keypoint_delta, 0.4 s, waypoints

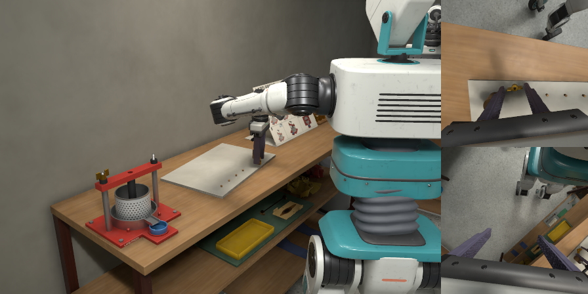R 672 294 1263, 0 100 0, -100 0 6, 128. L 161 608 1464, 0 100 0, -37 0 -93, 54. Base. Camera 645, 0 36 93, 100 0 0

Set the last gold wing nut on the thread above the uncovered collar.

L500507500515499537485499463 B500500500
